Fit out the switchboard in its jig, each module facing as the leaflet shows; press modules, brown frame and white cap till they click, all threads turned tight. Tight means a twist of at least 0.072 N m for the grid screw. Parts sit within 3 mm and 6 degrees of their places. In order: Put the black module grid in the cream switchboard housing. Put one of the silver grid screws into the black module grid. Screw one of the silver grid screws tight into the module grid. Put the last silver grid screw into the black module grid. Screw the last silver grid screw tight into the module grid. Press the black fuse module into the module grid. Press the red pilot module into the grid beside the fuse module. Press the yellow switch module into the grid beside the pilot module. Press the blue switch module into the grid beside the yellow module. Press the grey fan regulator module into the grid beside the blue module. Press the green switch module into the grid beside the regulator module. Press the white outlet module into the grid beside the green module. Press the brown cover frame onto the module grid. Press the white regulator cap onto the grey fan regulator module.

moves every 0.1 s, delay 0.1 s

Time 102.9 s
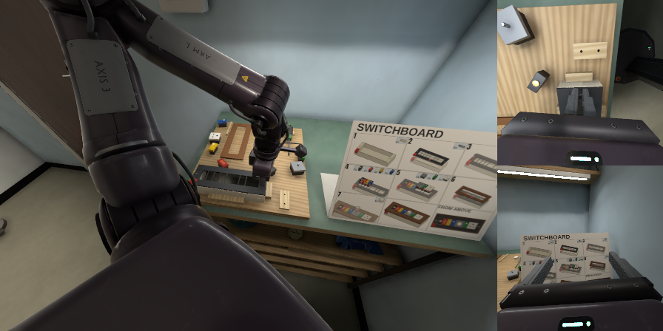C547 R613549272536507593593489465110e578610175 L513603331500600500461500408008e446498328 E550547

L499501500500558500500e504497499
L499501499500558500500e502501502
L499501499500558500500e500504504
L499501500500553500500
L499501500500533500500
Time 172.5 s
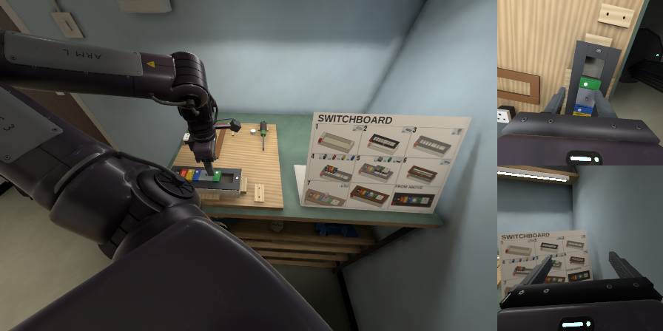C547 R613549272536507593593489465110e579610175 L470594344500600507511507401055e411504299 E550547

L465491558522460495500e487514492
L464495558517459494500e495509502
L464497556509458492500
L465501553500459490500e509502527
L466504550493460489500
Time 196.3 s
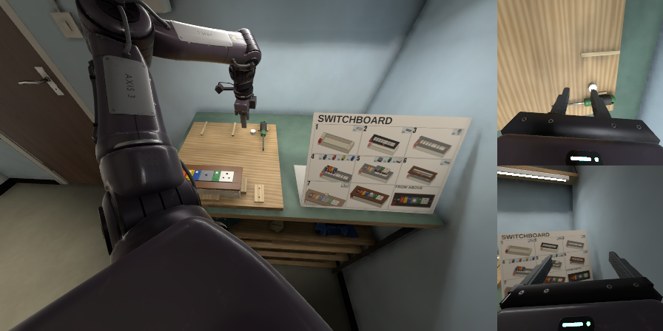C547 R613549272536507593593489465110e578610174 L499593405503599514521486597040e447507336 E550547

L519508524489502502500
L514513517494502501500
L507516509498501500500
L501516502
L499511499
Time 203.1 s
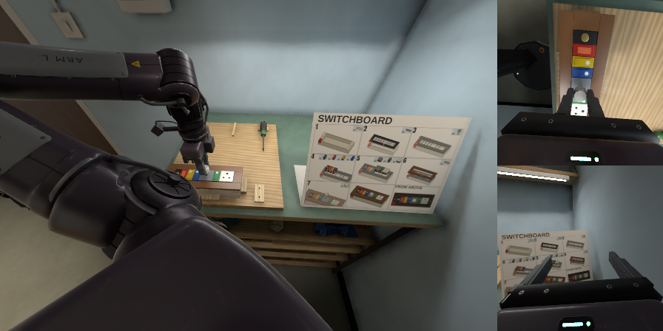C547 R613549272536507593593489465110e578610175 L466594337500600500507500600025e408507293 E550547

hold
hold
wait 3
L499504499
L499510499
L499512499
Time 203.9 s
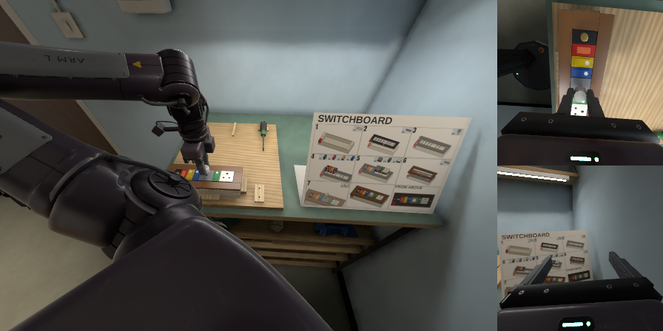C547 R613549272536507593593489465110e578610175 L466595338500600500507500600025e408507294 E550547

L500511499
L500511499
L499510499
L499508499
hold
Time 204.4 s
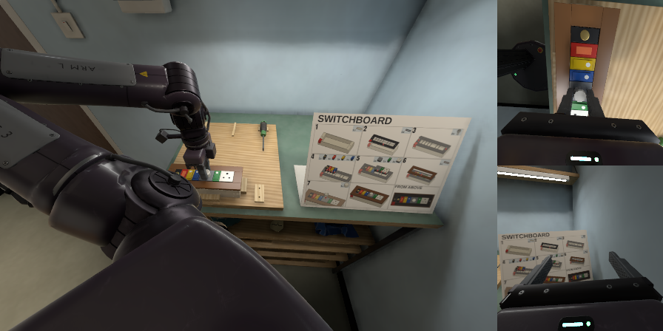C547 R613549272536507593593489465110e578610175 L466600338500600500507500600025e408508297 E550547

L499504499
L499499499
L499497499
L499495499
hold
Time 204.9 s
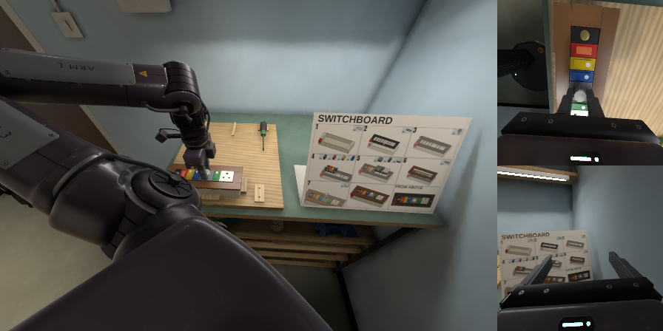C547 R613549272536507593593489465110e578610175 L466599337500600500507500600025e408508296 E550547

hold
hold
hold
L500500499
L500502498500500500512
L500501498
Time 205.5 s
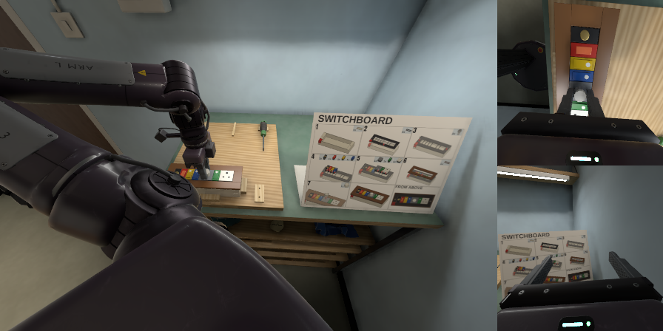C547 R613549272536507593593489465110e579610175 L466599338500600500507500600025e408508296 E550547

hold
hold
hold
hold
hold
hold
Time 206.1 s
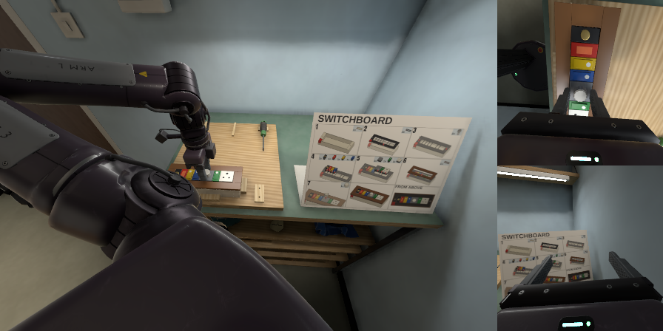C547 R613549272536507593593489465110e578610175 L466600338500600500507500600037e408508296 E550547

L500485499
L500470501502500500540
L503461509507500500540
L506458517511500500540
L507467518510500500540
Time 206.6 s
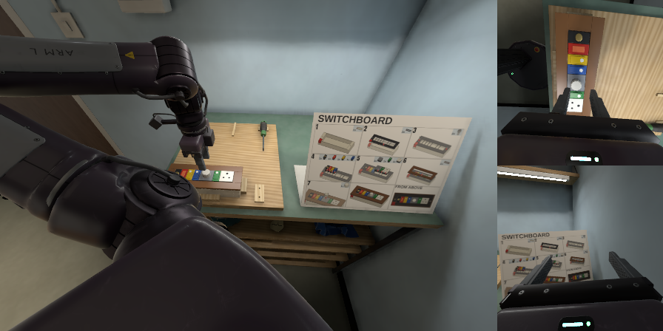C547 R613549272536507593593489465110e578610175 L467586341500600507507493599037e408506292 E550547

L505479514508500500540
L502490508505500500540
L500497502502500500540
L499499499501500500540
L499499499500500500540
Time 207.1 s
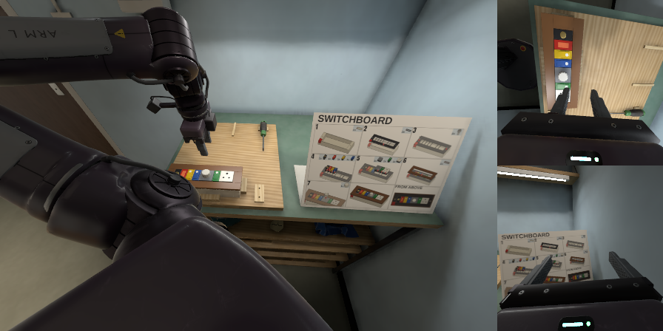C547 R613549272536507593593489465110e578610175 L469578346500599517507483598047e409504290 E550547

L500500499500500500540
L500500499500500500540
L500500498500500500533
hold
L499499499
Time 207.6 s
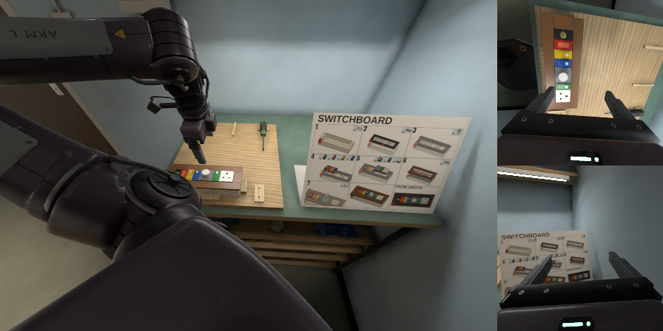C547 R613549272536507593593489465110e578610175 L469579346500599517507483598105e409504290 E550547

hold
hold
hold
hold
hold
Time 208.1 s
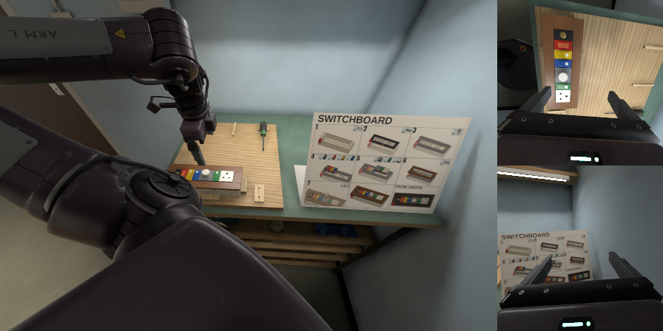C547 R613549272536507593593489465110e578610175 L469578346500599517507483598110e409504290 E550547

hold
hold
hold
hold
hold
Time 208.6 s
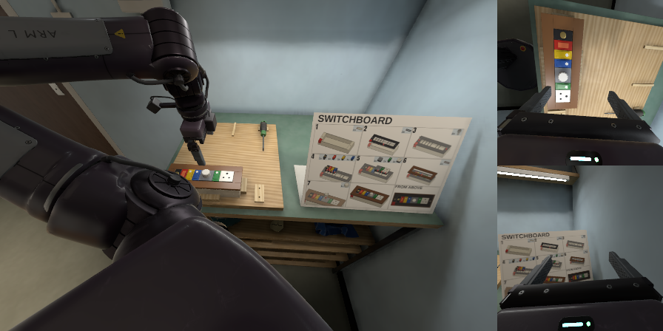C547 R613549272536507593593489465110e578610175 L469578346500599517507483598110e409504290 E550547

done
